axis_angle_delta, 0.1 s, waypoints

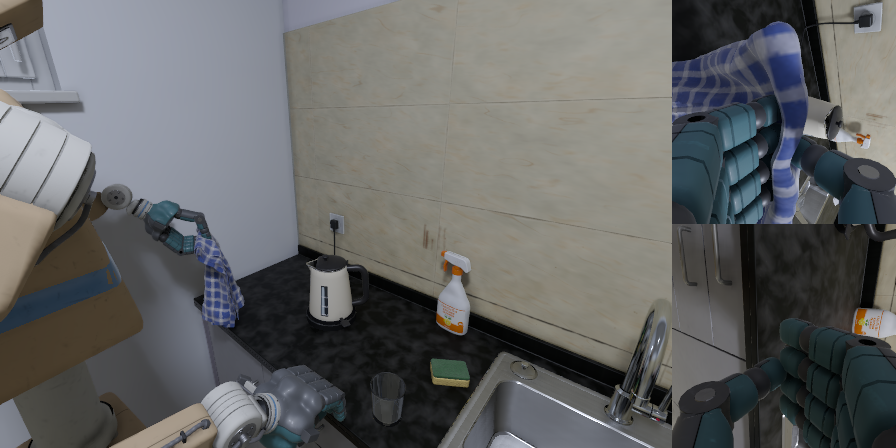R 331 -313 920, 76 0 -65, 64 -9 76, 0, tips 0 -11 178, 43 7 183, 14 7 183, -14 7 183, -43 7 183. L 481 282 1122, 65 -41 -64, 53 -36 77, 0, tips 0 14 176, 43 -8 182, 14 -8 182, -14 -8 182, -43 -8 182. Camera -59 -652 1515, 76 55 -34, 58 -81 -3

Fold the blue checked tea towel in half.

right position: 0.0 0.0 0.0; rotation: 0.36 0.93 -0.04 0.7; thumb: 0.0 1.0 -0.5; index: 0.0 -0.6 -0.1; middle: 0.0 -0.2 -0.1; ring: 0.0 -0.2 -0.1; little: 0.0 -0.6 -0.1
left position: 0.0 -0.1 0.0; rotation: -0.76 -0.61 0.23 0.1; thumb: 0.0 -1.6 -0.7; index: 0.0 0.8 -0.3; middle: 0.0 0.7 -0.3; ring: 0.0 0.7 -0.3; little: 0.0 0.8 -0.3
